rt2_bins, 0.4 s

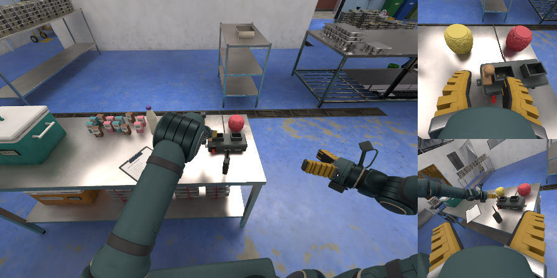R 394 -349 356, 78 59 -21, 52 -79 -32, 87. L 757 -58 151, 72 -25 -65, -32 -95 0, 52. Camera 91 -8 774, 70 -6 -71, -9 -100 0

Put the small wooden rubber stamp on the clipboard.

0 128 128 128 128 128 128 1 129 124 126 128 127 128 106
